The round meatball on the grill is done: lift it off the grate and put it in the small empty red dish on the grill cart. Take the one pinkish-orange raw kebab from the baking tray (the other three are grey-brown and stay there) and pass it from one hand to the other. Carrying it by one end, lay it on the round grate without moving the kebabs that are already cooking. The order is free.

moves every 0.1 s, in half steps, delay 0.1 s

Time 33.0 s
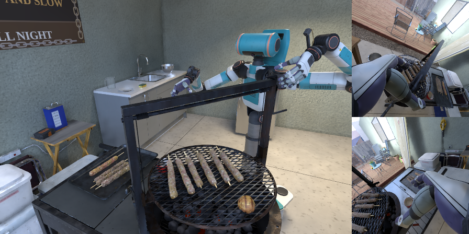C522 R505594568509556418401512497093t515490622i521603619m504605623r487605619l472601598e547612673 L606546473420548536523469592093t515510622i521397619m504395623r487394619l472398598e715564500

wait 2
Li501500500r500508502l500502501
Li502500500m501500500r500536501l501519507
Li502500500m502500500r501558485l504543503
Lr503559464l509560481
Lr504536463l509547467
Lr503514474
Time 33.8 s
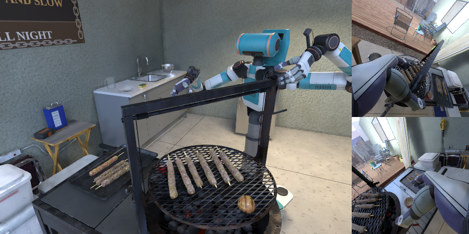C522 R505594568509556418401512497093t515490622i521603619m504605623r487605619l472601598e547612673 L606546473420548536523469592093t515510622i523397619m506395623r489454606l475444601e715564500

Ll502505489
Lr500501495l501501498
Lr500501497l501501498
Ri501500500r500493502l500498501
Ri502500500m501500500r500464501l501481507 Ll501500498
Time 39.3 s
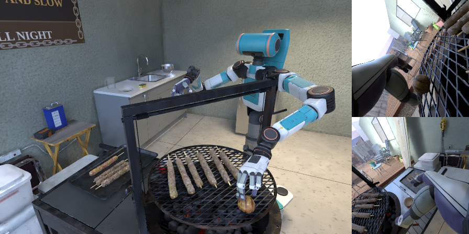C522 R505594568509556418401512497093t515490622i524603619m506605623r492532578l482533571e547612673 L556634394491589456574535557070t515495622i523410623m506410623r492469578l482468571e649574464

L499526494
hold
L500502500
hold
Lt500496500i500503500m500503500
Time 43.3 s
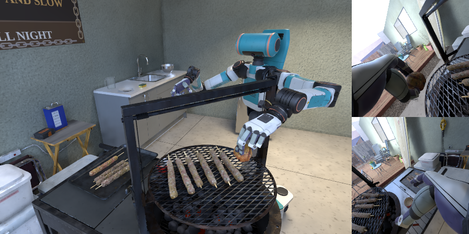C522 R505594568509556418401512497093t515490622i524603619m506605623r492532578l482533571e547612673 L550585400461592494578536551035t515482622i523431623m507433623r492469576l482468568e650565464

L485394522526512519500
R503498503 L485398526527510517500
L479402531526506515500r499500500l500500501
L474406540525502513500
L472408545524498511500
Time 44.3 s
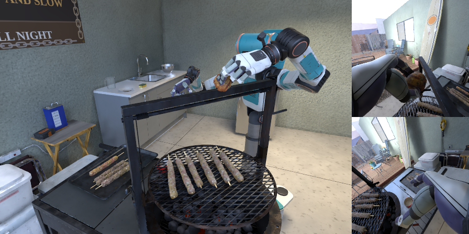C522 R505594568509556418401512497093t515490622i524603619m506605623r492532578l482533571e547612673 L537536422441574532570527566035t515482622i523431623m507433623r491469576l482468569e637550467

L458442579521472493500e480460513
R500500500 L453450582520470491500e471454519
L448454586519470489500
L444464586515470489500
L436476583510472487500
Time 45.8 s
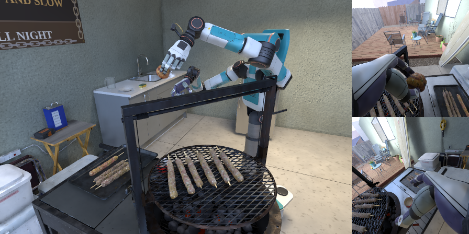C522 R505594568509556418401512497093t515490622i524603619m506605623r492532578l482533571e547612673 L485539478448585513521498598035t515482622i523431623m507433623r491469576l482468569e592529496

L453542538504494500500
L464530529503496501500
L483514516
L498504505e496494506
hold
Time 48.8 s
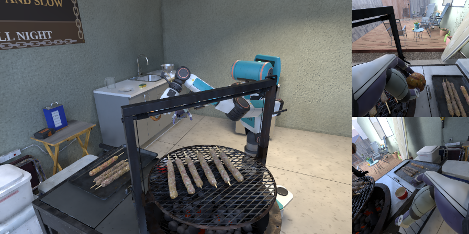C522 R505636568509556418401512497093t515490622i524603619m506605623r492532578l482533571e542646679 L473591487448585513516494599035t515482622i523431623m507433623r491469576l482468569e572594499

hold
hold
R500502500
hold
hold
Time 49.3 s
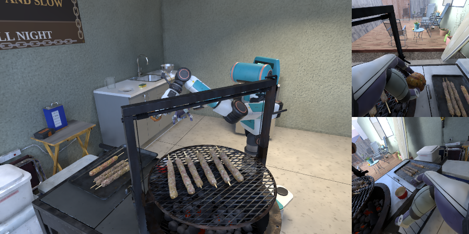C522 R505636568509556418401512497093t515490622i524603619m506605623r492532578l482533571e541647680 L473592487448585513516494599035t515482622i523431623m507433623r491469576l482468569e570598500

L501522513
L498546525498502496500
L495570533499504494500
L494582542499504492500
L497592547498502490500
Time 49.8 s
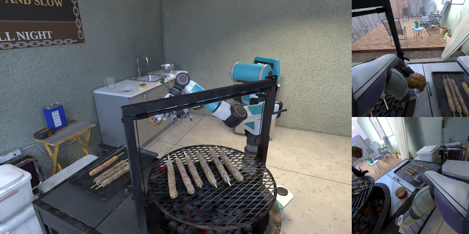C522 R505637568509556418401512497093t515490622i524603619m506605623r492532578l482533571e541647679 L473601492451586513517495598035t515482622i523431623m507433623r491469576l482468569e570604499

L496594550498502490500
L497596549497502488500
L499598548498500486500e491540515
L499598548497498484500
L501598548496494482500
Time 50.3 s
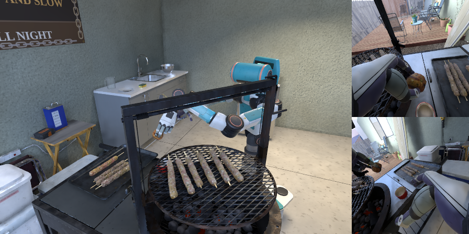C522 R505637568509556418401512497093t515490622i524603619m506605623r492532578l482533571e541647679 L472628505460591511517495598035t515482622i523431623m507433623r491469576l482468569e568618502

L505598546495490478500
L508598542491488475500
L508594538492488477500
L507588532495488483500e484524544
L506572519497492488500
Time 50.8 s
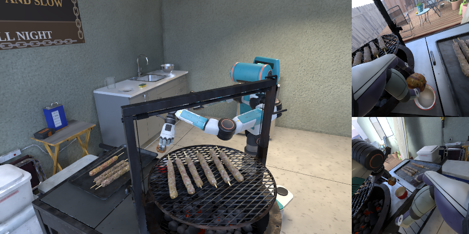C522 R505637568509556418401512497093t515490622i524603619m506605623r492532578l482533571e541647679 L474655517479598503508498600035t515482622i523431623m507433623r491469576l482468569e562628513

L504554509498496495500
L502528504
L501508502499500498500
hold
hold
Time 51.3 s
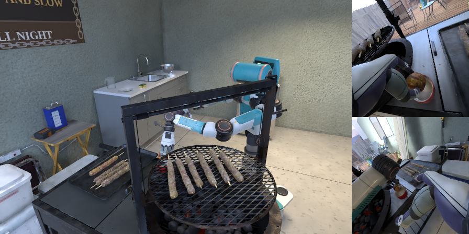C522 R505637568509556418401512497093t515490622i524603619m506605623r492532578l482533571e541647679 L475668520485599500504500600035t515482622i523431623m507433623r491469576l482468569e561632518

hold
hold
L498496501
L496496502
hold
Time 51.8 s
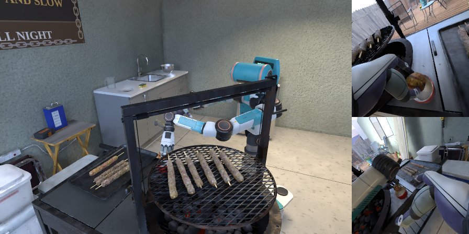C522 R505637568509556418401512497093t515490622i524603619m506605623r492532578l482533571e541647679 L475668520485599500504500600035t515482622i523431623m507433623r491469576l482468569e561631519

hold
L500522500
L502544499
L502550499
L502542499
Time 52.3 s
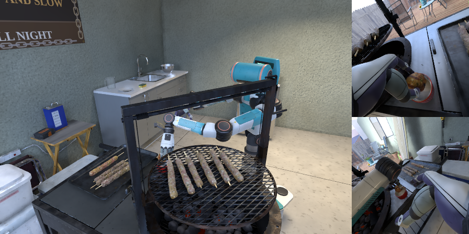C522 R505637568509556418401512497093t515490622i524603619m506605623r492532578l482533571e541647679 L474674520485599500504500600035t515482622i523431623m507433623r491469576l482468569e562635520

L500532500
L500526500
L501514502t500498500i500498500m500498500r501500500l501499501
Lt500502500i500492500m500491500r500500501l501499502
Lt500504500i500488500m500486500
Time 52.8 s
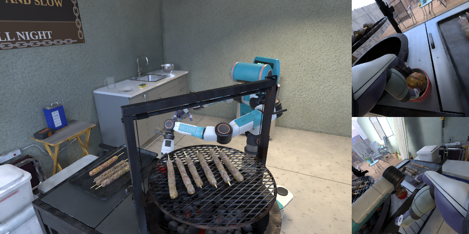C522 R505637568509556418401512497093t515490622i524603619m506605623r492532578l482533571e541647679 L474681520485599500504500600036t515483622i523431623m507432624r491469576l482468569e562638521

L502498499t500504500i500490500m500488499r500500501
Li500494499m500493499
hold
Lm499497500
Lm499496500l500500501
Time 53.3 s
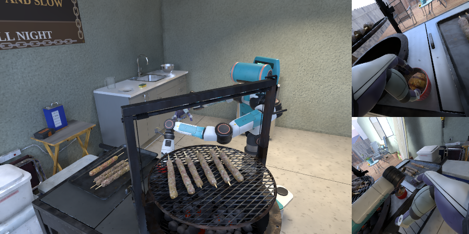C522 R505637568509556418401512497093t515490622i524603619m506605623r492532578l482533571e541647679 L474681520485599500504500600051t515486622i523419623m507420622r491469578l482468570e562638520

hold
Lt500502500
Rt500502500i500499500m500498500 Lt500503500m500496501
Rt500505500i500496501m500495500 L500494500
Rt500508500i500493502m500492500 L500488500t500504500i500499501m500494501
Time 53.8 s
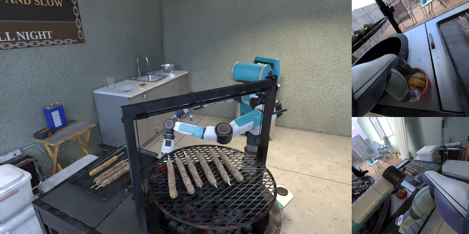C522 R505637568509556418401512497093t515491622i524603619m506605623r492532578l482533571e541647679 L474681520485599500504500600052t515486622i523418623m506419622r491469578l482468571e562638520

Rt500510500i500491503m500490500 L500484500t500506500i500496501m500491501
Rt500511500i500491503m500489500 L502480499t500503500m500492500
Rt500511500i500491502m500489500 L500476500m500498500
Rt500511500i500491501m500489500 L500472500m500503500
Rt500509500i500491500m500489500 L502462504501500502500m500504500e498480490
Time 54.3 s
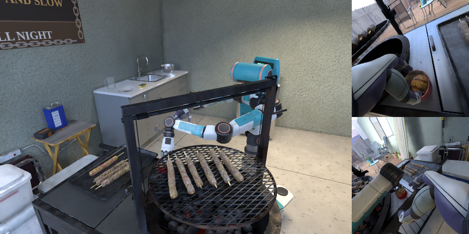C522 R505637568509556418401512497070t515505622i524590623m506590623r492532578l482533571e541647679 L474677519485599500504500600065t515491622i523414623m506410623r491469578l482468571e562636520

Rt500506500i500490500m500495500 L502450505502502504500
Rt500505500i500497500m500495500 L501432508501504506500
Rt500504500i500496500 L504418514501506508500
Rt500500499i500497500m500496500r500500499 L503404523503510512500
Rt501515497i499488499m500488498r500499496l501499497 L506398528505512515500e505464476
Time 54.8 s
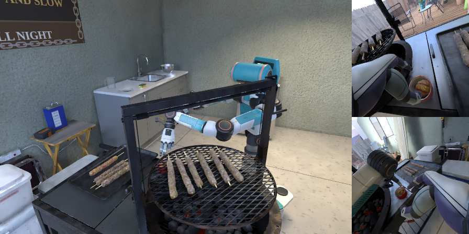C522 R505637568509556418401512497047t515516622i524579623m506578623r492532578l482533571e541647679 L474661521480598502507500600063t515491622i523414623m506414623r491469578l482468571e562630516

Rt500499500i500499500m501500500r500500499l501500500 L507396530504514518500e506450469
Rt500497500i500501500m500501500r500500501l500500501 L505398533504516520500t500499500i500497500m500502500e506450473
Rt499495501i500505500m500506501 L505398533505516522500t500496500i500501500m500505500e505458481
Ri500502500 L506398534505516522500t500496500i500505500m500505500
L507400536507516521500t500496500i500509500m500505500
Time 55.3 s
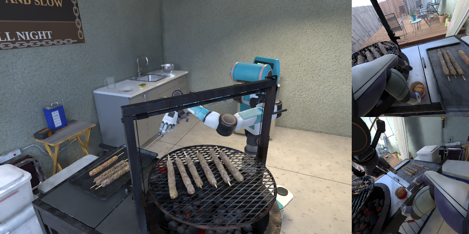C522 R505636568509556418401512497043t515518622i523576623m506576623r492531578l481532570e541647680 L475630531462592510522498598059t515489622i523414623m506417623r491469578l482468571e563617509

L506400539505518522500i500507500m500505500
L508398538503520523500t500498500i500501500
L511398535503520521500t500498500i500502500
L512398532500520520500t500497500e505458496
R500496500 L514400533495522518500t500497500i500501500e505456498
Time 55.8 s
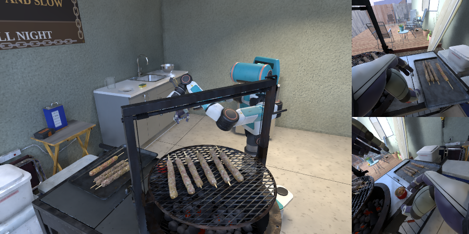C522 R505637568509556418401512497044t515518622i523577623m506577623r492531578l481532570e541647679 L477605541448583520537500593049t515485622i523421623m506422623r491469578l482468571e563610509

R489486500505504498500 L518398531492522517500i500499500m500501500e503454503
R474472500513508494500 L520398531492522517500i500501500m500500499e505452502
R459458501516510493500 L521398528489524516500i500501500
R447448499518514492500 L525398526487526515500m500499500
R439440500521516493500 L527396527486526513500
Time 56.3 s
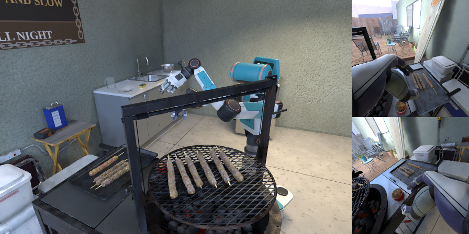C522 R499631569508562422401516503044t515518622i524577623m506577623r492531578l481532570e536642674 L481577549441576526555514582045t515483622i523422623m506423623r491469578l482468571e565597509

R433438501520514496500 L526398526483524512500
R426438502516514497500 L526398524481524512500e514440511
R426440502514514498500 L528398525481526511500e519440509
R426440502512514501500 L533394525479526511500
R424442501510512502500 L532396523477526512500
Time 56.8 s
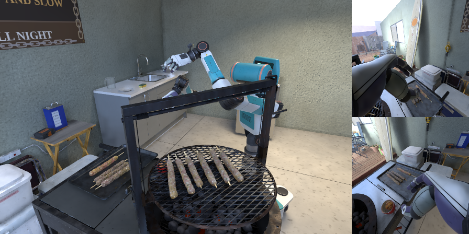C522 R480616570501574432404519519044t515518622i524577623m506577623r492531578l481532570e527624660 L488548557440574529570533563045t515483622i523423623m506422623r491469578l482468571e568582512

R422444501508510503500 L531400521476526510500
R424446501507510506500 L532400519476526510500
R424446501505510507500 L535398520475526509500
R422446501505510507500 L535400520474524509500
R427452503504508509500 L533408521475524509500
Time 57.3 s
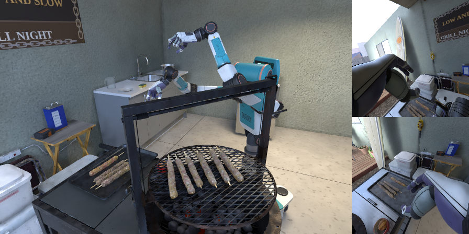C522 R458601570494579439406515529044t515518622i524577623m506577623r492531578l481532570e525607647 L497521562440575527579551534045t515483622i523423623m506422623r491469578l482468571e574565520

R437458506502508510500 L530416518477522508500
R447466504501508508500 L526430515482516508500
R460474502 L520448511485512506500
R476486500500502504500 L511472504
hold
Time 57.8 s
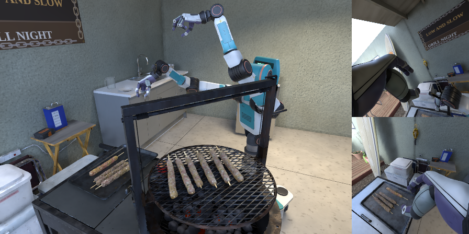C522 R442590571486580441407510535044t515518622i524577623m506577623r492531578l481532570e527594635 L504500566439576523579560508045t515483622i523423623m506422623r491469578l482468571e583551532

hold
hold
hold
R500504500 L502504499
R500512500e497514503 L500510500e497512499
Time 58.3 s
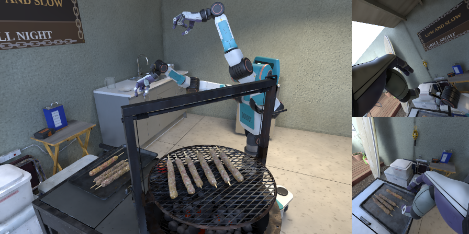C522 R441590571485579441407509535044t515518622i524577623m506577623r492531578l481532570e527594634 L504499566439576523579561508045t515483622i523423623m506422623r491469578l482468571e583550533

R500520500e496520506 L497518499e495522502
R500528500e495526509 L498526501e491530504
R500532500e493532510 L498534501e489538500
R500540500e491540510 L500540500e486546497
R498546501e490544513 L500546500e482552493
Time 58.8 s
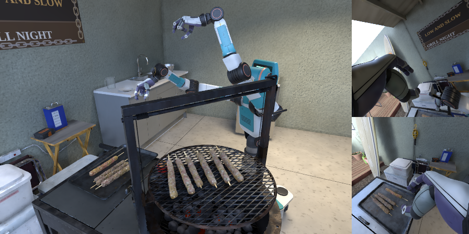C522 R441598571485579441407508536044t515518622i524577623m506577623r492531578l481532570e525602636 L503507566439576523579561508045t515483622i523423623m506422623r491469578l482468571e580560532

R500550500e489546514 L498550501e478554490
R502548499e490544513 L500548500e482550493
R500542500e490542511 L502544499e485546496
R500540500499500498500e490542507 L502540499e488544499
R500544500e488544507 L500542500e487544499
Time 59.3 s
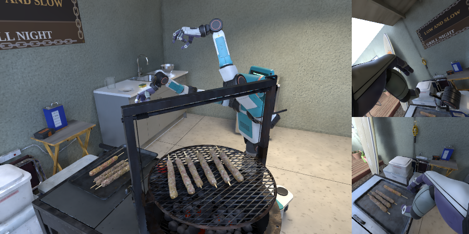C522 R440610571485579441407508536044t515518622i524577623m506577623r492531578l481532570e523612640 L503519566439576523579561508045t515483622i523423623m506422623r491469578l482468571e576571530

R501544502e489546509 L500544500e486546497
R503542501e489546509 L503542501e486546497
R502542499e488546507 L500542500499502498500e486544497
R500538500e490540507 L498538501e489538500
R499538503e489540509 L499538503e487540499
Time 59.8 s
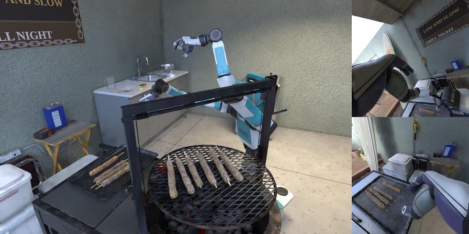C522 R440622570485579441407509536044t515518622i524577623m506577623r492531578l481532570e520625642 L503531566440576523579560507045t515483622i523423623m506422623r491469578l482468571e572584529

R501534502e490538507 L501536502e487540499
R500536500e489538505 L500536500e488540499
R502540499e488542507 L501540497e487542495
R502542499e488544507 L502540499e485544496
R502538499e487542506 L502538499e486540497
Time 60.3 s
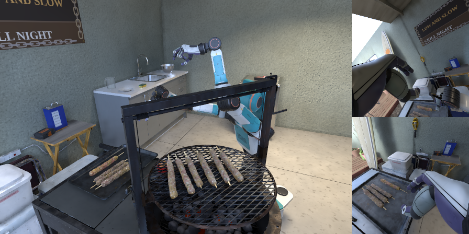C522 R440633571485579441407509536044t515518622i524577623m506577623r492531578l481532570e516636644 L502542566440577523579560507045t515483622i523423623m506422623r491469578l482468571e568595528

R502536499e487540506 L502536499e488540497
R500536500e487538506 L502536499e488540497
R500536500e487540506 L500536500e488538499
R500538500e487542506 L501540502e486542497
R502538499e487542506 L501538502e487540499
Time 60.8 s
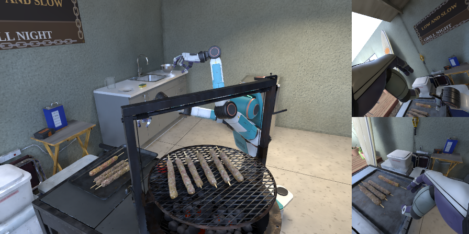C522 R440645570485579441407509536044t515518622i524577623m506577623r492531578l481532570e512650647 L502553566440577523579560507045t515483622i523423623m506422623r491469578l482468571e564609527

R502538499e487542506 L503538501e487540499
R503540501e485544506 L503542501e484544498
R501540502e485544506 L502540499e484544498
R500540500e485544506 L502540499e484542498
R503536501e487542506 L503538503e484540498
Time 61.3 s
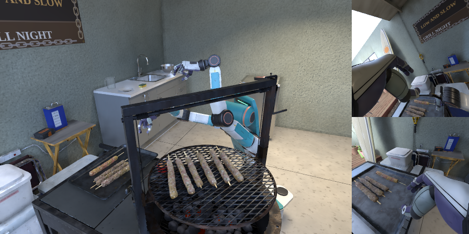C522 R440656570485579441407509536044t515518622i524577623m506577623r492531578l481532570e509660648 L502564566440577523579560507045t515483622i523423623m506422623r491469578l482468571e560618527

R503536501e487538506 L503534503e487536499
R500532500e487536506 L503534501e487536501
R502534499e486540504 L504536500e487538501
R503536501e485542505 L504536500e487538501
R503530501e487538506 L504532500e488536503
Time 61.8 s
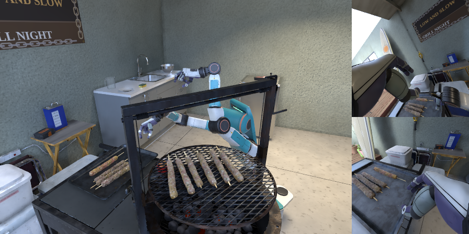C522 R440666570485579441407509536044t515518622i524577623m506577623r492531578l481532570e505671650 L502574566440577523579560507045t515483622i523423623m506422623r491469578l482468571e556629527

R504524500e488534503 L507526501501500502500e492530506
R504518500e490526502 L505520502e495524504
R503510501501500502500e495516502 L505512502e497512503
R504498500 L508500503498500501500e498504505
R504498500 L507498501
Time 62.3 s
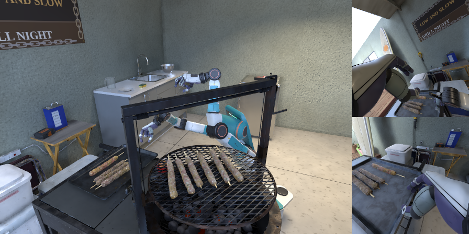C522 R441672571485579441407509536044t515518622i524577623m506577623r492531578l481532570e503679651 L503581566440576523579561507045t515483622i523423623m506422623r491469578l482468571e554636528

hold
L497502499
R500500500
hold
R485494500502498504500
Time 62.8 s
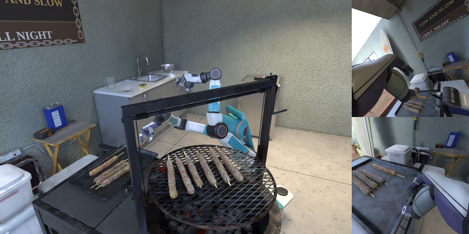C522 R441671571484579441407508536044t515518622i524577623m506577623r492531578l481532570e503679651 L504580566439576523579561507045t515483622i523423623m506422623r491469578l482468571e554636528

R463488501503496507500
R445486494503496512500
R430490485503498516500
R420500472501502522500
R416508462500508524500
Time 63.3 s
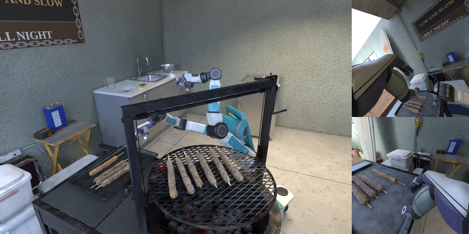C522 R429669570480579443406500533044t515518622i524577623m506577623r492531578l481532570e502677646 L504580566439576523579561507045t515483622i523423623m506422623r491469578l482468571e554636528

R418518457498512525500
R423522453496516526500
R432524453494518527500
R440526457495516524500
R451524463495514519500
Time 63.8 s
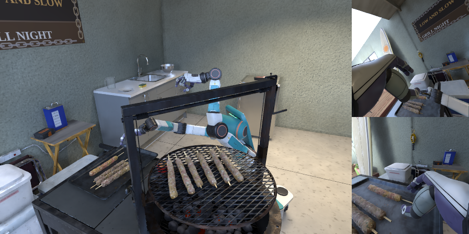C522 R407673558457571445412481544044t515518622i524577623m506577623r492531578l481532570e501679629 L504580566439576522579561507045t515483622i523423623m506422623r491469578l482468571e554636528

R462518468496512515500e508500444
R479510481495508509500e507494466
R493500494
hold
hold
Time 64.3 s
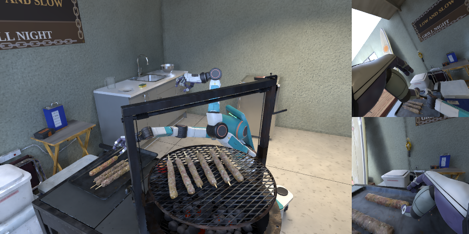C522 R398677552445564446418473551044t515518622i524577623m506577623r492531578l481532570e502680618 L504580566439576523579561507045t515483622i523423623m506422623r491469578l482468571e554636528

hold
hold
hold
hold
hold
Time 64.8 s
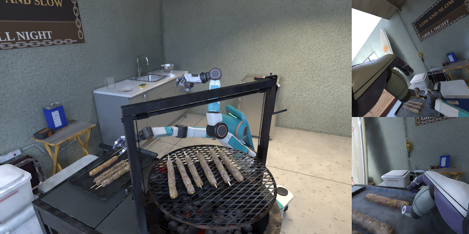C522 R398677552445564447419473552044t515518622i524577623m506577623r492531578l481532570e502680618 L504581566439576523579561507045t515483622i523423623m506422623r491469578l482468571e554636528

R492514491
R480530480
R480538478
R485534485
R490528491
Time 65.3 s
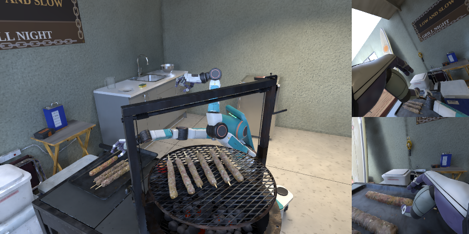C522 R395683548445564446418473551044t515518622i524577623m506577623r492531578l481532570e504681611 L504581566439576523579561507045t515483622i523423623m506422623r491469578l482468571e554636528

R492524492
R497512497
hold
hold
Rt500502500i500499500m500498500
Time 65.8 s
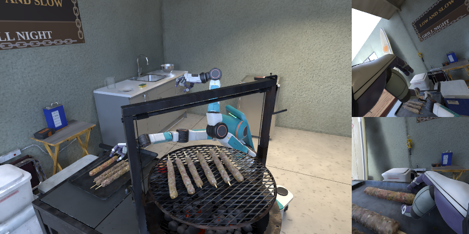C522 R393688547445564447419473551044t515518622i524577623m506577623r492531578l481532570e505683607 L504581566439576523579561507045t515483622i523423623m506422623r491469578l482468571e554636528

Rt500505500i500495500m500494500
Rt500509500i500492500m500491500
Rt500510500i500490500m500489500
Rt500510500i500490500m500494500
Rt500503500i500495500m500494500
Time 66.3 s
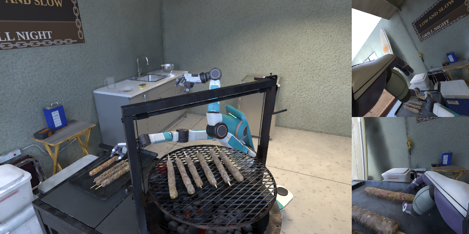C522 R393688547445564447419473552027t515527622i524569623m506568623r492531578l481532570e505683607 L504581566439576523579561507045t515483622i523423623m506422623r491469578l482468571e554636528

R502498499t500503500i500496500m500495500 L503498501
Rt500502499m500496499r500500499
Rt501509497i500495499m500494497r500499496l501500498
Rt501511497i499495499m500493497l502499496
Rr500499496
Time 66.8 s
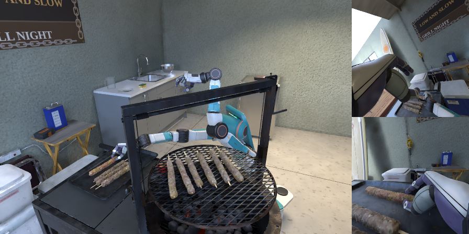C522 R393688546445564446419473551016t515532622i524561623m506564623r492531577l482532570e505683606 L504581566439576523579561507045t515483622i523423623m506422623r491469578l482468571e554636528

Rt500507498r500499496l502500496
Rt500507498i500497499r500499496l502500496
R500498500t500506498r500499496l501499496
Rr500499496l501499496
Rt500507498r500499496l500500497
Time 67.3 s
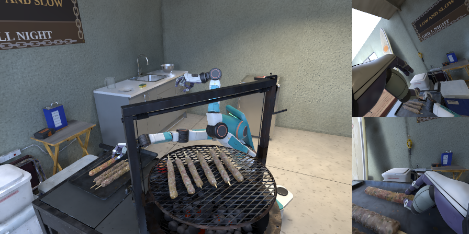C522 R393688547445564447419473551011t516535621i523559622m507562623r492530572l483531563e505683606 L504581566439576523579561507045t515483622i523423623m506422623r491469578l482468571e554636528

R502498504r500499496l500500497
R506498508503502497500r500499496
R513500514505502491500r500500496l501500498
R520498522507502486500
R524498529508502483500r500500497
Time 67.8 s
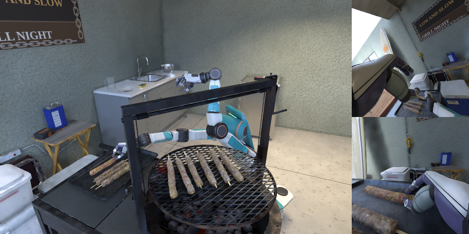C522 R394688548447567448418475552010t516535621i524559622m507562623r492528566l483530558e504683609 L504581566439576523579561507045t515483622i523423623m506422623r491469578l482468571e554636528

R525498528508502483500
R525500526508504483500r499501498
R521500523507504486500
R518500521506502489500
R514500518506502489500r500500498
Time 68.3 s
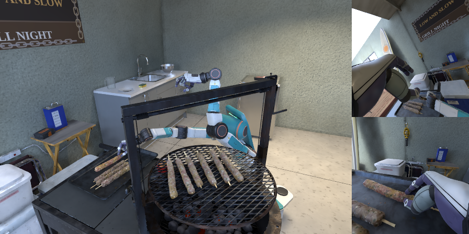C522 R401688555455577455417483553010t516536621i524559622m507562623r492529565l483531557e503681616 L504581566439576523579561507045t515483622i523423623m506422623r491469578l482468571e554636528

R512498512505500491500l500501500
R507498506502500495500t499500499i500502500m499500499r500500502l500500502
R502500505t499490500i500511501m500509500r499501507l500501509
Rt499484501i500516501m500514500r499500509l500501512
Rt499484501i500515501m500513501r499502510l500501507
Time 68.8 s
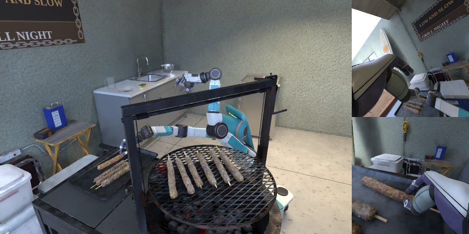C522 R403689559460581457416487553022t516530621i524566623m506568623r492529570l483531562e503679618 L504581566439576523579561507045t515483622i523423623m506422623r491469578l482468571e554636528

Rt499491500i500508500m500507500
R500496496r500501502l500501502
Rt500499500r500501501l500501504
hold
R502498504
